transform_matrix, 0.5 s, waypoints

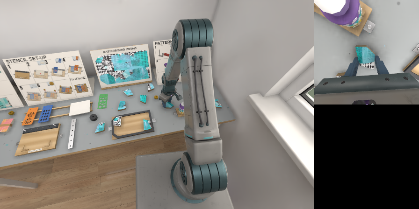R 522 24 820, 1 1 -100, -66 75 0, 44. Base. Camera -5 143 1563, 58 -6 -82, -10 -99 0
matrix: -0.750 -0.662 0.005 0.522 -0.662 0.750 0.005 0.024 -0.007 0.001 -1.000 0.820; gripper: 0.044
base: 0.000 0.000 0.000

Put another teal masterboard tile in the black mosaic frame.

matrix: -0.775 -0.632 0.004 0.510 -0.632 0.775 0.005 0.046 -0.007 0.001 -1.000 0.867; gripper: 0.043
